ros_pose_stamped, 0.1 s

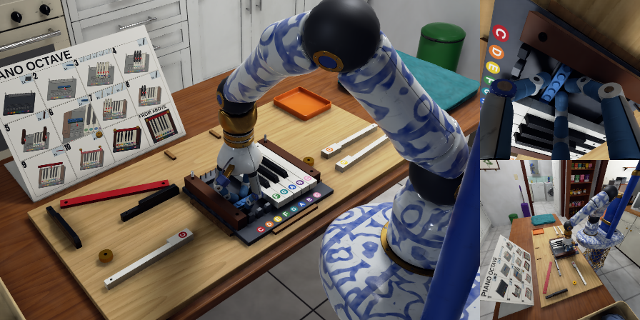R 402 154 47, -1 -2 -100, 100 -1 -1, 18, tips 0 -22 147, 9 10 143, -12 10 144. Base. Camera -248 689 765, 62 -51 -59, -64 -76 -2
pose: {position: {x: 0.4024, y: 0.1537, z: 0.0471}, orientation: {x: 0.710, y: 0.704, z: -0.009, w: 0.005}}
gripper: {position: 0.0184}
thumb: {thumb_x: 0.0000, thumb_y: -0.0217, thumb_z: 0.1466}
index: {index_x: 0.0095, index_y: 0.0103, index_z: 0.1431}
middle: {middle_x: -0.0125, middle_y: 0.0098, middle_z: 0.1437}
base: {forward: 0.0000, left: 0.0000, turn_left: 0.000}

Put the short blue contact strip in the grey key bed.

pose: {position: {x: 0.4026, y: 0.1539, z: 0.0466}, orientation: {x: 0.710, y: 0.704, z: -0.010, w: 0.005}}
gripper: {position: 0.0258}
thumb: {thumb_x: 0.0000, thumb_y: -0.0217, thumb_z: 0.1465}
index: {index_x: 0.0165, index_y: 0.0123, index_z: 0.1451}
middle: {middle_x: -0.0175, middle_y: 0.0118, middle_z: 0.1451}
base: {forward: 0.0001, left: -0.0002, turn_left: 0.000}
